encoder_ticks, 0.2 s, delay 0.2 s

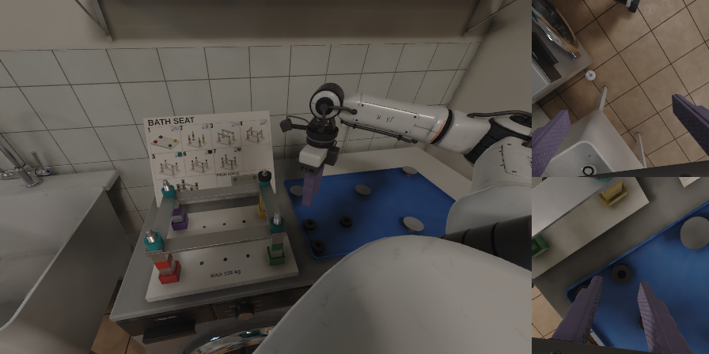R joints 121 93 -115 115 -89 96 9, 340 -456 131, 0 0 -100, 23 -97 0, 45. L joints 118 52 -90 107 -67 105 -93, 400 240 286, 0 0 -100, -48 88 0, 128. Torso joints 387. Base. Head -46 37. Camera 131 -62 521, 56 -57 -60, -72 -70 0
3422,3103,745,3353,1041,3143,2151,45,3388,2642,1020,3266,1289,3245,987,128,387,0,0,2048,1527,2470

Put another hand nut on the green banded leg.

3382,3126,736,3366,1013,3102,1944,45,3388,2642,1020,3266,1289,3245,988,128,387,0,0,2048,1527,2470
